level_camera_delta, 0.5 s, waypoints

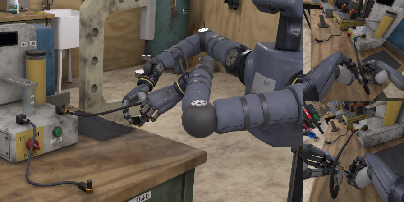R -17 541 1627, 28 72 -64, -95 11 -29, 30, tips 14 20 124, 22 76 126, 4 54 126, -12 54 121, -28 59 109. L 10 492 1585, -37 70 61, 79 -11 60, 10, tips 16 -32 124, 22 -57 126, 3 -59 126, -12 -50 122, -28 -53 109. Camera 623, 1 28 96, 100 -5 0

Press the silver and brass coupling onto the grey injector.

R499503503501500500485t494522494i499486498m501494497r500500500l500500500 L499503505500500500490t500501500i500499500m500499500r500499500l500499500
